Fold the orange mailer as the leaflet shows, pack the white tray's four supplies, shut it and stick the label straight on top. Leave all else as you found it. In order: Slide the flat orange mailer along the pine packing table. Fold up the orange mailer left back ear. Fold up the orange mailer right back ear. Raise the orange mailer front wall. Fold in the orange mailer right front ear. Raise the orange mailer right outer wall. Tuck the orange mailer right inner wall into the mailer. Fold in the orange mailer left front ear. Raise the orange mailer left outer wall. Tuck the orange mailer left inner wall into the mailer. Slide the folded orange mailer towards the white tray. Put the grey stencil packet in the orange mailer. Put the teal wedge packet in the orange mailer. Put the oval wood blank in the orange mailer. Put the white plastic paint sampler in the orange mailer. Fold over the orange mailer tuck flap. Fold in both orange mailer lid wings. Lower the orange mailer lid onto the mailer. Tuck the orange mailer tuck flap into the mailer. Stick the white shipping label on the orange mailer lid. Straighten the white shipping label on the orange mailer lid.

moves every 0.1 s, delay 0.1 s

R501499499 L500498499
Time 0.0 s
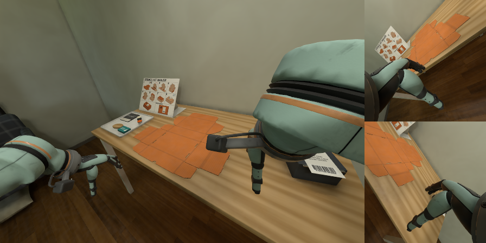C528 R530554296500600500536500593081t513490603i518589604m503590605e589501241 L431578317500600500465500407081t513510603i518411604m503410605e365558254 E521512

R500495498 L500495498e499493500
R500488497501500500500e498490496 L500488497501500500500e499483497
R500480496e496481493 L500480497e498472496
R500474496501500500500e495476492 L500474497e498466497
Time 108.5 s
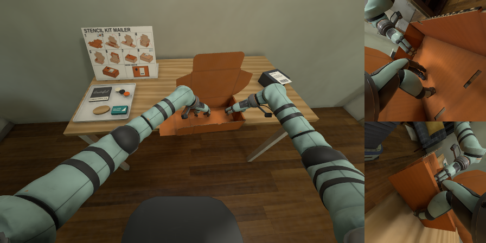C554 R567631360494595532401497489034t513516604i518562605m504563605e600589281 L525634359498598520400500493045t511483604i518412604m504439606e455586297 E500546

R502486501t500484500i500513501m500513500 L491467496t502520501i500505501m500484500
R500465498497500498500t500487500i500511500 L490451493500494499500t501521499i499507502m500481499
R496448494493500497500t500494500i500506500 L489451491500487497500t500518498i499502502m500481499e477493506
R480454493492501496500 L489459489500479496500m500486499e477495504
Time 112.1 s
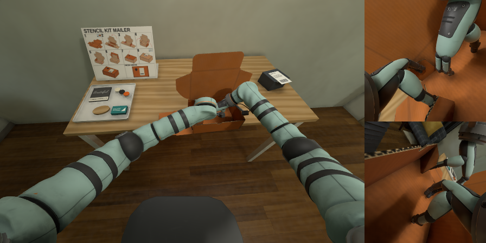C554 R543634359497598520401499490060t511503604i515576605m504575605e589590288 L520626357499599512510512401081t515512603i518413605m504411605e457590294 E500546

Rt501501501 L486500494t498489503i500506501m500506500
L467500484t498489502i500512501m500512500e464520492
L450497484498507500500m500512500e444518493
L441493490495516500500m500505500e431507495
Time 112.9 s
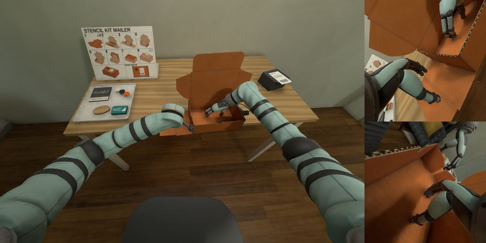C554 R543634359497598519401499490060t511502604i515575605m504574605e589590288 L493624341481597515467508406061t513498605i518425605m504424605e423595290 E500546

Rt501505500i502498500 L490502468504527525500t500499500i500502500m500501500
Rt501503500m500501500 L490502469504528525500t500490500i500508500m500504500
Ri503498501 L491504470504528526500t501479498i500515499m500507499e488490504
Rt502503501i503499501 L492508471505527526500t500501499i500498500m500499500e492490505
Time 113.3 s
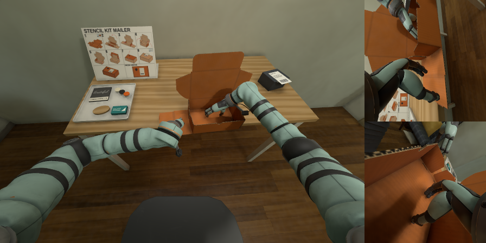C554 R543634359498598520401500490060t511502604i515575604m504574605e589590288 L488625328457583536430495428047t513489605i518432606m504428605e417592290 E500546

L495514474505527526500e495492504
Rt501502501 L497518477504527526500e499492505
L499514485502519518500
Rt501502500 L500506495
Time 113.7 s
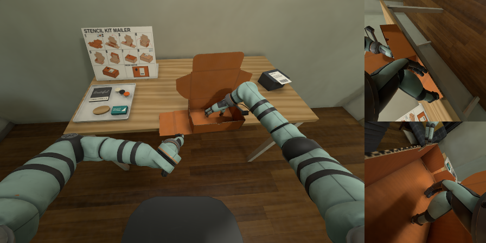C554 R543634360498598520401500490060t511502605i515575604m504575605e589590288 L486630318449562560415473456058t513496604i518425606m504425605e416589292 E500546

Ri502500501 L500502500499501501500
hold
hold
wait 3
L501500503
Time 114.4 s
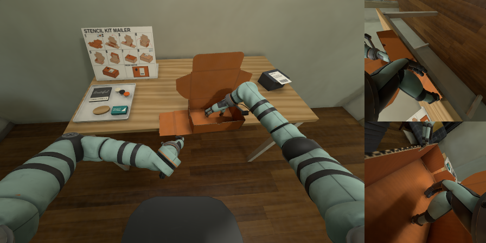C554 R543634360498598520401500490060t511502604i515575604m504575605e589590288 L486631318449562560414471457059t512497604i518425606m504425605e416589292 E500546

hold
hold
hold
Le499511492
Le498525480
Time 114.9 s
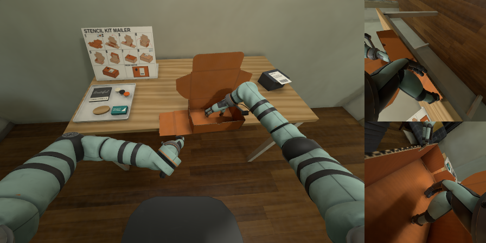C554 R543634359498598520401500490060t511502604i515575604m504575605e589590288 L486631319449562560414472457059t512497604i518425606m504425605e415591291 E500546

Le499532472
L500500501e502532469
Le505531468
Le505522475
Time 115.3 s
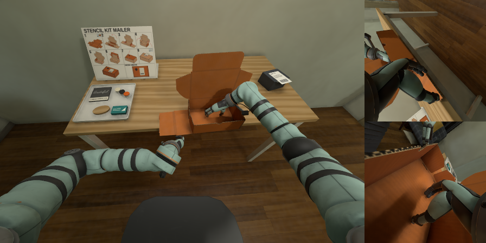C554 R543634359498598520401500490060t511502604i515575604m504575605e589590288 L486631318449563559414471457059t513497604i518425606m504425605e416604278 E500546

hold
L500500501
hold
hold
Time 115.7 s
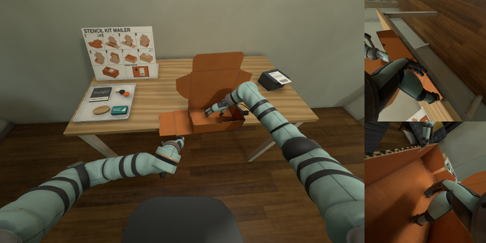C554 R543634359498598520401500490060t511502604i515575604m504575605e589590288 L486631318449562560414471457059t513497604i518425606m504425605e417607275 E500546

L506516506500499500500
L510531512
L506528520500499500500
L500517524
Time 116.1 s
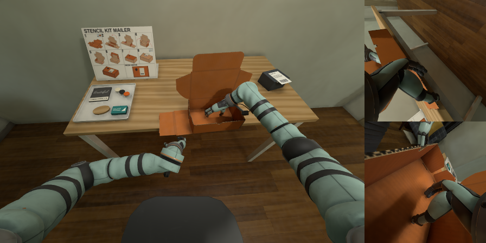C554 R543634359498598520401500490060t511502604i515575604m504575605e589590288 L488640323448562559415471455059t513497604i518425606m504425605e419607276 E500546

L494499518498504496500
L489481509496508492500
L493469508493512486500
L504464511488514480500
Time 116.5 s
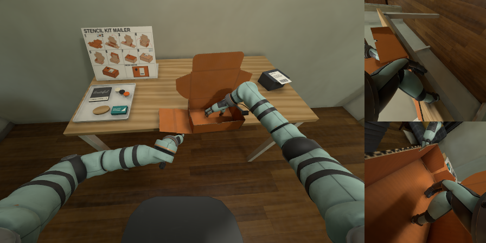C554 R543634360498598520401500490060t511502604i515576604m504575605e589590288 L486635328462571560408479467060t513497604i518425606m506424605e410599281 E500546

L522464516483514475500
L535465520479513472500
L529460522479512476500m497499500
L519456523482511481500
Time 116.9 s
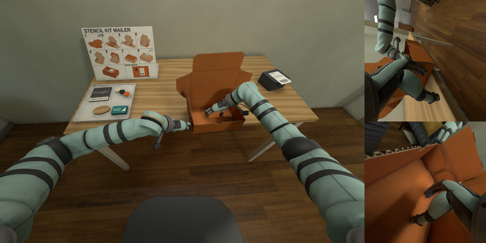C554 R543634359498598520401500490060t511502604i515575604m504575605e589590288 L498620334502591541401507489059t513497604i518425606m504425606e406584291 E500546

L520467524487508484500
L526483524491504488500
L528501524493501494500m499496499
L527516524496500500500i500493499m500496499
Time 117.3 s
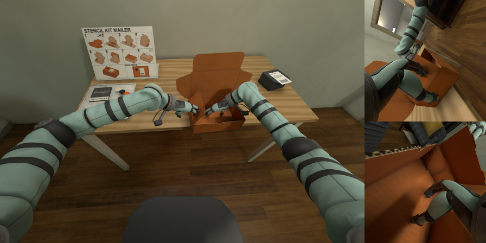C554 R543634360497598520401499490061t511502604i515575604m504575605e589590288 L509612344521594525403523494056t513497604i518431606m502425605e414578298 E500546

L518526524500499505500i500491499m501499499
L507528521503498508500i500493499m501500500
L501518513m501501501
L499507505501499502500
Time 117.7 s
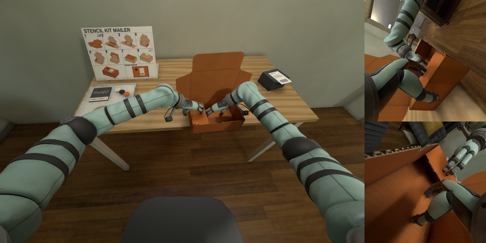C554 R543634359498598520401500490060t511502604i515575604m504575605e589590288 L512621352514595527402516493062t513497604i518421604m503423605e423579300 E500546

Li499501501
Li499502501
L500503502t500496500m500501500
L499510504498499505500t500494500i500502500m500500499
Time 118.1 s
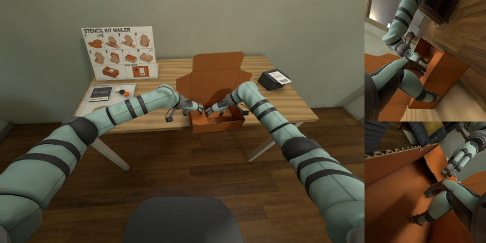C554 R543634359498598520401500490060t511502604i515575604m504575605e589590288 L512622352513595527402516492062t513496604i517421605m503423605e424580300 E500546

L499518505497498509500t500494500m500499500
L498522506496497510500t500494500
L498521505497497509500t500495500
L499514504498498506500t500495500
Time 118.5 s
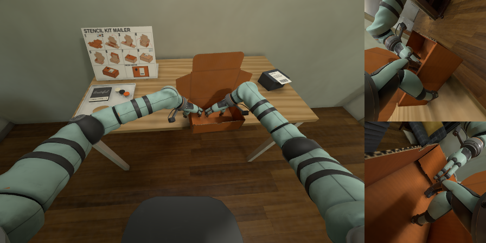C554 R543634359498598520401500490060t511502604i515575604m504575605e589590288 L511630353500597523401503488055t513489604i517421605m503422605e429579302 E500546

L501508502
L501505501t500497500
L501505501t500497500
hold
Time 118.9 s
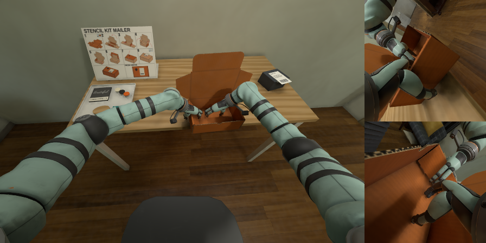C554 R543634359498598520401500490060t511502604i515575604m504575605e589590288 L512633354498598522401500488052t513486604i517421605m503422605e431580302 E500546

Lt500498500
Lt500498500
L499501501t500498500
Lt500498500
L499500501
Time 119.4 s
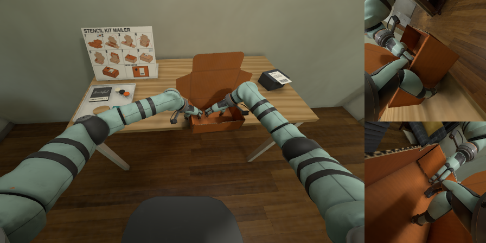C554 R543634359498598520401500490060t511502604i515575604m504575605e589590288 L511633354498598522401500488049t513483604i517421605m503422605e431580302 E500546

L499500501t500498500
L499500501
L498500501t499500500i500505501m500501500
L498500501t500491498i500511501m500505500
L498500501t501481494i500518500m500508499
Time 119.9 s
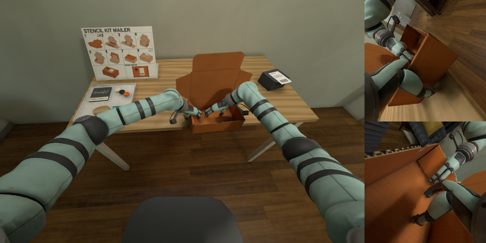C554 R543634359498598520401500490060t511502604i515576604m504575605e589590288 L511633354498598522401500488045t513481604i518423605m503423605e431580301 E500546

L498500501t503475491i500522499m500510499
L498500501500500503500t502481493
L499499501500499506500t502480493i499519497m500510499
L500499500499498507500t502480493i499519496m500508499
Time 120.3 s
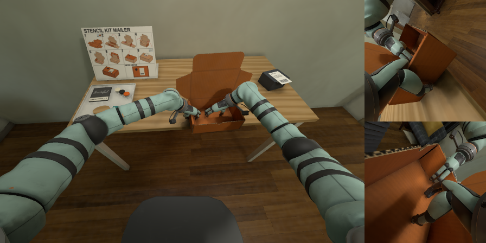C554 R543634359498598519401500490060t511502604i515575604m504575605e589590288 L510633354493597522401496487025t514470602i518432606m503432604e431579302 E500546

L499499501499498507500t502480492i499520496m500508499
L499500501500499507500t502479491i500521496m500508499
L499499501500499507500t502478490i500519496m500508499
L499499501499498507500t502478490i500518496
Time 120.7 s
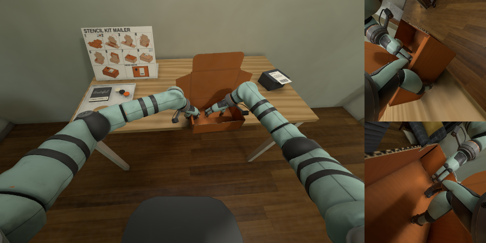C554 R543634359498598520401500490060t511502604i515575604m504575605e589590288 L509633353483596522402486485016t514466602i518438605m503438604e434576303 E500546

L499499501499498507500t502478490m500506499
L500499501500499505500t502479490i499515496m500505499
Lt502481490i499511497m500505499
Lt501481490i499512496
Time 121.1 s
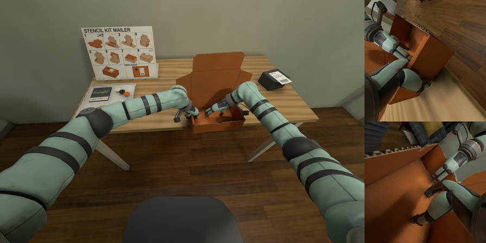C554 R543634359498598520401500490060t511502604i515575604m504575605e589590288 L508633353477595521403480483005t514462602i517444604m503443603e436575304 E500546

Lt501480490i500513496m500504499
hold
Li500514496m501505499
L502499501500500499500t501484492i499510497m500504499
L503498501500502493500t500495498i499504499m500501500
L504498501501503487500t500501500i500499500m500499500
L504498501502503484500i500498500m500498500
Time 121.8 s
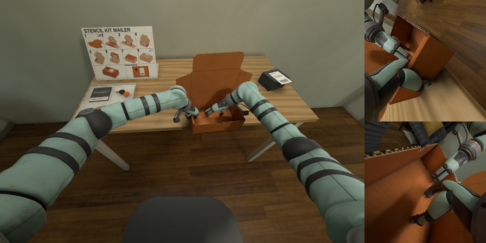C554 R543634359498598520401500490060t511502604i515575604m504575605e589590288 L509633353484596522402487485006t514464603i517446604m503444604e432577303 E500546

L503499501503503484500t500499499i500496500m500496500
L502503501505503490500t500498498i500496500m500496500
L502508501507501496500t500503498i500493500m500494500
L502511501508501499500t499511499i500494501m500494501
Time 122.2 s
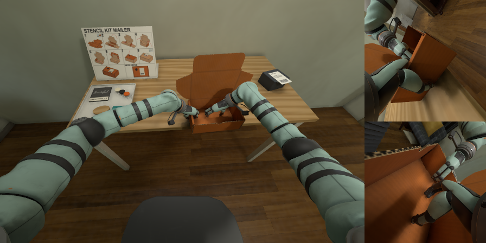C554 R543634359498598520401500490060t511502604i515575604m504575605e589590288 L510633354502596528401505489016t514470604i517442604m503440604e428582300 E500546

L500514500507501500500t498514500m500497501
L499514500505501500500t498514500i500499501m500500501
L498513500t499507501i500502500m500502501
Lt500501501
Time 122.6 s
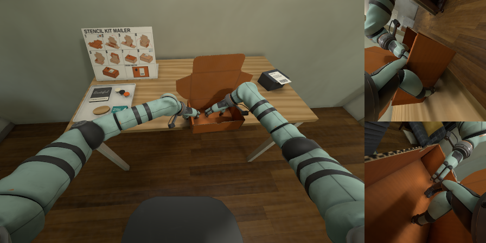C554 R543635360498598520401500490060t511503604i515576604m504575605e588590289 L511634355503594534401507489035t512484603i517436605m503437605e427583300 E500546

hold
hold
hold
R502512500t502505501i503497501m500496500
R502504500t502514500i503491501m500493500
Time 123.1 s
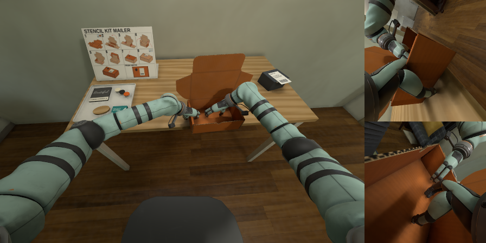C554 R543634360498598520401500490060t511503604i514576604m503575605e589590289 L511634354502594533401506489033t513483604i517438605m503438605e427583300 E500546

R502481499500499499500t503525498i503484500m500490499
R503454498501499500500t503532494i502478499m500489498
R510441497502499501500t503528492i500480496m500487497 L496511500504500500500
R520446498502499502500t502521493i500483496m500486498
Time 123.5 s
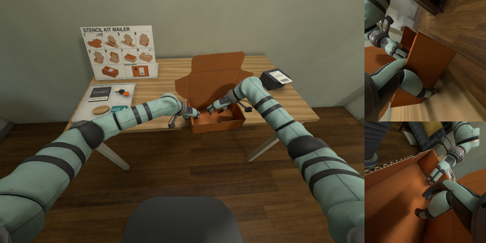C554 R544621358498598521401500489020t513528602i517559604m503564604e595584287 L511634353503594533401506489032t513483604i517439605m503438605e426583298 E500546

R538467503502499502500t499484504i501506502m500500502 Li500500501
R553490507501499502500i501511503
R549511506501499502500 Li501500501
R526514504
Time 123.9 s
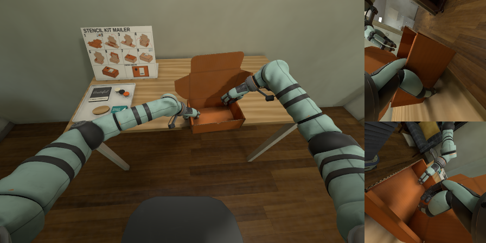C554 R562611359494597523401497488024t513523604i518559605m503560605e602579285 L511634353503594534401507489032t513483604i517439605m503438605e426583298 E500546

hold
Rt500499500
R498499500500500500500 L498499500500500500500i500498500
hold
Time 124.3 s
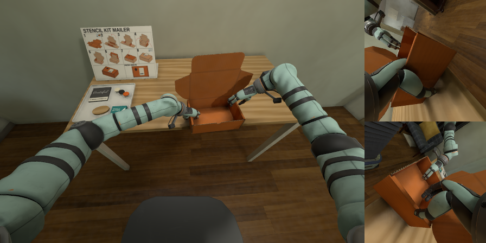C554 R565614360493597524401496487032t513517604i518562605m503562605e602580285 L510634353502594533401506489032t513483604i518439606m503438605e426583298 E500546

L500501500
R500498498
hold
Li500501500
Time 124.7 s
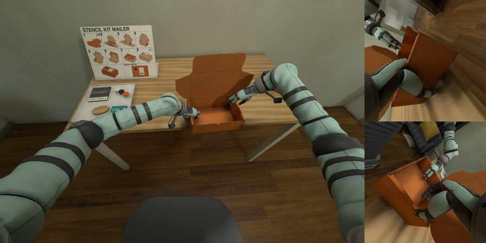C554 R565614359493597524401496487032t513517604i518562605m503562605e603579284 L511633353502594533401506489033t513483604i518438606m503438605e426583297 E500546

R504505499 L497505498502500500500
R509513498500500499500 L495511496504500500500
R508532498 L495512496
R503550500
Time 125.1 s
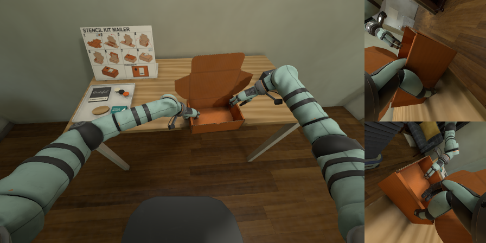C554 R568618360494597524401497487032t513517604i518562605m503562605e601582283 L510634353503593536401507489033t513483604i517438606m503438605e425584297 E500546

R500543502502500500500
R499524501506500501500 Li501500500
R499514500508500502500
R501515499508499503500
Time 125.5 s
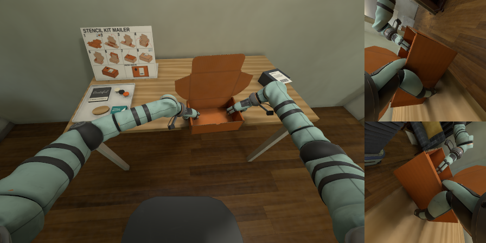C554 R568633361492595529401495487032t513517604i518562605m503562605e599588282 L510634353502594534401507489032t513483604i518439605m503438605e426584298 E500546

R503515499505499502500
R504515499
hold
hold
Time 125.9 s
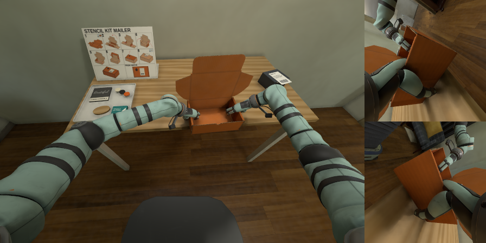C554 R569633362490594532401494487032t513517604i518562605m503562605e599589282 L511634354502594534401506488033t513483604i518438605m503438605e427584299 E500546

R502502500501500499500 L495499503501502501500
R501490501499501497500 L494488505499502502500
R498479502499501497500 L495477507498501501500
R496472500499501497500 L496471504497501501500
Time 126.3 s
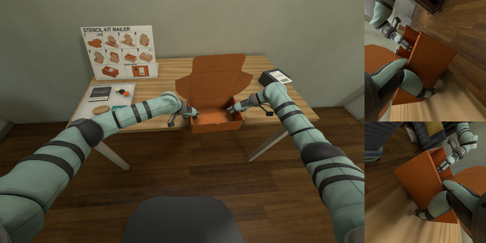C554 R568630360495596529401498489032t513517604i518562605m503562605e600586281 L508631353499595531401502489033t513483604i518438605m503438605e425579299 E500546

R497479498499501498500 L498480499498501501500
hold
L499498499
hold
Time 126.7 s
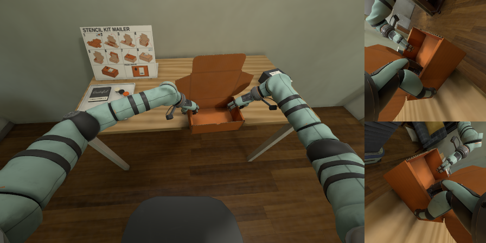C554 R568624361497596527401500490032t513517604i518562605m503562605e601584282 L508625354498596528401501490033t513483604i518438605m503438605e426576301 E500546

hold
hold
R498498497 L499499497
R497497496 L498499497
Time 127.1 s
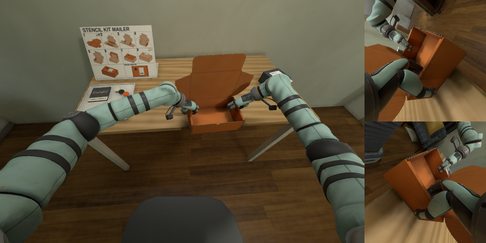C554 R568624360497596527401500490032t513517604i518562605m503562605e601584282 L508625354498596528401501490033t513483604i518438605m503438605e425576300 E500546

R498497497 L498499497
R498498498
hold
hold
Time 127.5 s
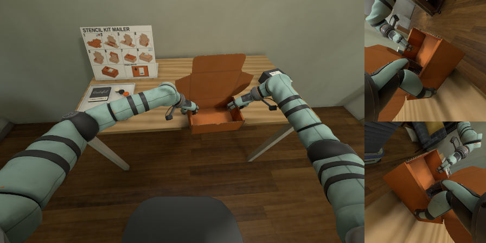C554 R567624360497596527401500490032t513517604i518562605m503562605e601584281 L508625354498596528401501490033t513483604i518438605m503438605e425576300 E500546

R500500500t500502500i500498500m500497500 L500499500t500498500i500503500m500503500
R500500501t500505500i500496500m500495500 L500500500499500500500t500495500i500506500m500505500
R500501501i500496500m500495500 L500500500499499501500m500505500
R500501501t500504500i500496500m500495500 L500499501t500495500i500506500m500505500
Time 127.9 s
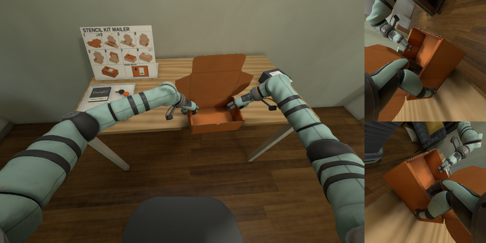C554 R567624360497596527401500490027t513519604i518559605m503559605e601584282 L508625354497596527401500490027t513481604i518442606m503441605e426576301 E500546

R500500500t500504500i500496500m500495500 Lt500496500i500506500m500505500
Rt500504500i500496500m500495500 Lt500496500i500506500m500505500
Rt500504500i500496500m500494500 L499499498t500496500i500506500m500505500
Rt500504500i500495500m500494500 Lt500496500i500506500m500506500
